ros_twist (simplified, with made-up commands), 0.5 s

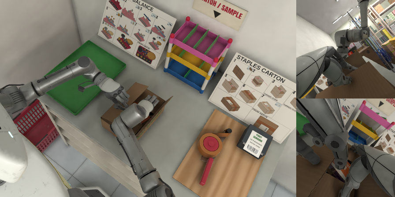R 576 52 912, -2 10 -100, 100 8 -1, 104, tips 6 -40 114, 25 142 111, 6 144 112, -11 143 108. L 522 111 987, 3 -67 -74, -4 74 -68, 24, tips 14 -23 134, 17 -78 135, 7 -47 80, -11 -43 71. Base. Camera 123 -284 2024, 42 28 -86, 64 -76 6

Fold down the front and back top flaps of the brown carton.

right_twist: {linear: {x: 0.000, y: 0.000, z: 0.020}, angular: {x: 0.00, y: 0.00, z: 0.00}}
right_gripper: {position: 0.104}
right_thumb: {thumb_x: 0.000, thumb_y: 0.000, thumb_z: 0.000}
right_index: {index_x: 0.000, index_y: 0.000, index_z: 0.000}
right_middle: {middle_x: 0.000, middle_y: -0.002, middle_z: 0.000}
right_ring: {ring_x: 0.000, ring_y: 0.000, ring_z: 0.000}
left_twist: {linear: {x: -0.010, y: 0.006, z: -0.052}, angular: {x: -0.38, y: -0.01, z: 0.00}}
left_gripper: {position: 0.021}
left_thumb: {thumb_x: -0.001, thumb_y: 0.003, thumb_z: 0.002}
left_index: {index_x: 0.000, index_y: 0.000, index_z: 0.000}
left_middle: {middle_x: 0.000, middle_y: 0.000, middle_z: 0.000}
left_ring: {ring_x: 0.000, ring_y: 0.000, ring_z: 0.000}
cmd_vel: {linear: {x: 0.000, y: 0.000}, angular: {z: 0.000}}
